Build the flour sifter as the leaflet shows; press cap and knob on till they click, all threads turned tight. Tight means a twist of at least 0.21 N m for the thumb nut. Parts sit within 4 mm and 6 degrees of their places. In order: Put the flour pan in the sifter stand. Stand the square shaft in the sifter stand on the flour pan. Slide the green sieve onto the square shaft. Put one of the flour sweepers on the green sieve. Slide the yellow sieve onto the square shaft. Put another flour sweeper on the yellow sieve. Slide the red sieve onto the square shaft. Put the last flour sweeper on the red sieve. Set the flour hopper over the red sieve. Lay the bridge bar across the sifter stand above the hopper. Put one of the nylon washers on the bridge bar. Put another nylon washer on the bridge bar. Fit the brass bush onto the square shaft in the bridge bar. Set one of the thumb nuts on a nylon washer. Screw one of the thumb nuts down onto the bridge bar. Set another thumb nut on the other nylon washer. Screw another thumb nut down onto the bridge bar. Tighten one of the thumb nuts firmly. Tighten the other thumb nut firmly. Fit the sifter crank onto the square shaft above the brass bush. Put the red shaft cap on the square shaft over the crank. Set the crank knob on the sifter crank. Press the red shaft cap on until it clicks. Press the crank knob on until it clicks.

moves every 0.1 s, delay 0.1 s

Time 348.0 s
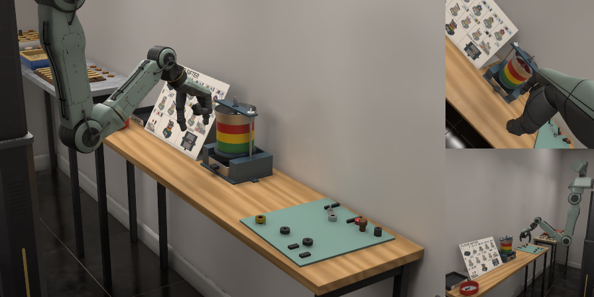C521 R481687802505600492577501564043t520514649i520601650m508552589r486548580e398669734

R535529453502516501500t500509500i500489500
R536529454502516500500t500499500i500498500
R535529454502516500500t500504499i501494499m500500498r500500498
R535529453502515500500t499500500i500497500m500501500r501500500
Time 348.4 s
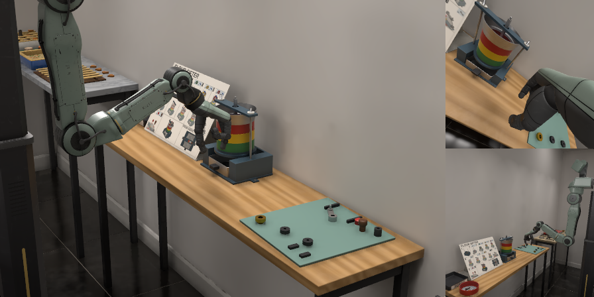C521 R496700781501600495590501544032t520521649i520592650m508552589r486548580e396669732

R535529453501514500500t500499500i499500500r500500501
R535529453501513500500t500503500i500496500r500501500
R536528454501512499500t500501500i500499500r499500500
R536528454501511499500t500503500i500497500
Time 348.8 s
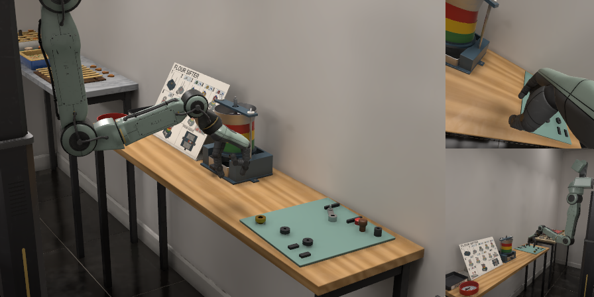C521 R511713760499600499597501525028t520523649i520588650m508553589r487549579e401668732

R533527456501508499500t500501500i500501500r500499500
R530524460500505499500
R524519468
R517513478
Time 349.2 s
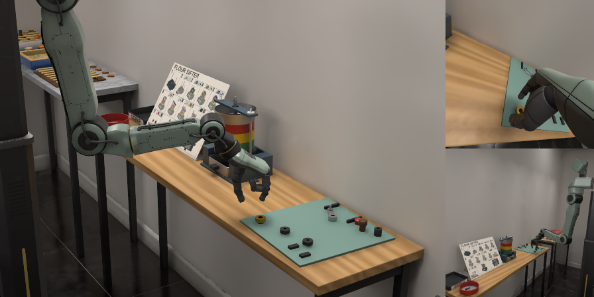C521 R524724742499600501599501514027t520525649i520588650m508553589r486548579e410667730

R509506490
R504501498
hold
hold
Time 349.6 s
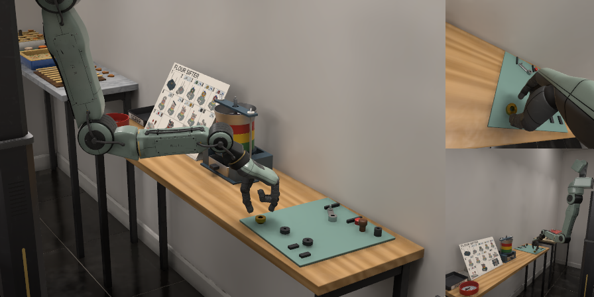C521 R528727738500600500599500514027t520525649i520588650m508553589r486548579e412667730

hold
hold
hold
R499509500
R499518501
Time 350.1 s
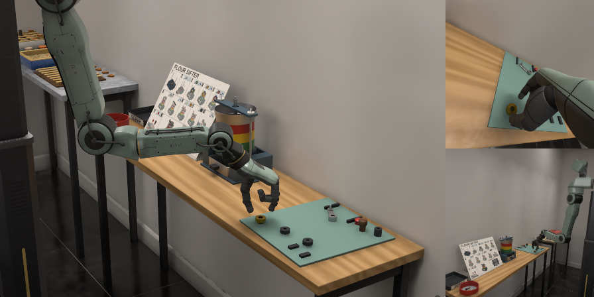C521 R528727738500600500599500514027t520525649i520588650m508553589r486548579e412667730

R500518501
R501513500
R500507500
hold
